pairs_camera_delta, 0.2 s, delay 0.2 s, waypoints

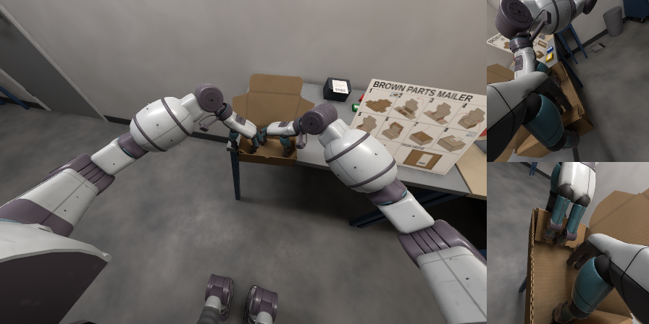R 136 -66 731, 0 53 85, -78 -53 33, 92, tips 21 1 153, 30 112 155, 6 114 154. L 6 -60 690, 3 55 84, -99 -9 10, 47, tips 22 -23 153, 30 -90 155, 5 -93 155. Base. Camera 1380, 0 -54 -84

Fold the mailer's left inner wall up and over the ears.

R: position x=+1 y=+9 z=+13 rotation rx=-0.6 ry=-0.2 rz=-0.1 grip=-2 thumb thumb_x=+0 thumb_y=+3 thumb_z=+0 index index_x=+1 index_y=+0 index_z=+0 middle middle_x=+1 middle_y=-3 middle_z=+1 | L: position x=-10 y=+3 z=+8 rotation rx=-0.1 ry=+0.1 rz=+0.0 grip=-11 thumb thumb_x=+0 thumb_y=-8 thumb_z=-1 index index_x=+0 index_y=+3 index_z=+0 middle middle_x=+1 middle_y=+3 middle_z=-1 | base forward=+0 left=+0 turn_left=+0.0
